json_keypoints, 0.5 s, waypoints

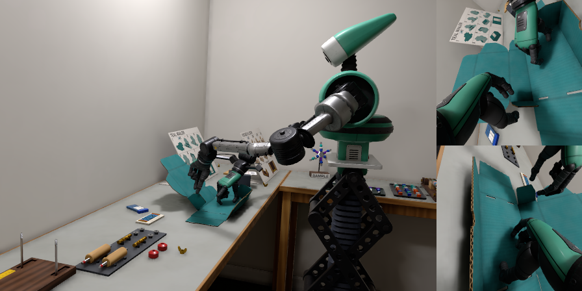R 462 -8 807, 4 -3 -100, 64 77 0, 39, tips 15 10 114, 15 83 115, 7 44 74, -10 40 66, -21 39 60. L 555 140 896, 26 6 -96, -30 96 -2, 36, tips 15 -21 124, 24 -72 125, 6 -72 125, -10 -40 66, -21 -39 59. Base. Camera 128 1681 1292, 22 -97 -14, -97 -23 5
{"right": {"points": [457.1, -3.9, 927.3, 442.9, -30.0, 807.4, 480.3, 15.0, 807.5], "thumb": [14.9, 10.0, 113.8], "index": [15.4, 83.1, 114.9], "middle": [6.6, 44.0, 73.8], "ring": [-9.5, 40.0, 66.1], "little": [-20.8, 39.0, 59.8]}, "left": {"points": [524.4, 132.9, 1011.9, 546.8, 166.9, 895.5, 563.4, 113.2, 896.6], "thumb": [14.8, -21.0, 124.4], "index": [23.7, -72.0, 125.4], "middle": [6.1, -72.3, 125.0], "ring": [-9.7, -40.3, 66.1], "little": [-21.2, -39.2, 59.4]}, "base": [0.0, 0.0, 0.000]}

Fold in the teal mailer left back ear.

{"right": {"points": [459.3, -2.4, 916.7, 441.0, -33.2, 797.7, 482.2, 16.3, 796.0], "thumb": [14.9, 10.7, 114.2], "index": [14.4, 96.0, 115.9], "middle": [6.6, 44.0, 73.7], "ring": [-9.8, 40.0, 66.3], "little": [-21.0, 39.0, 59.0]}, "left": {"points": [528.5, 134.7, 1009.6, 550.6, 168.6, 893.2, 567.3, 114.8, 894.3], "thumb": [15.1, -21.5, 125.0], "index": [23.8, -72.2, 125.4], "middle": [6.7, -72.2, 125.4], "ring": [-9.8, -40.3, 66.4], "little": [-20.6, -38.7, 59.4]}, "base": [0.0, 0.1, 0.000]}
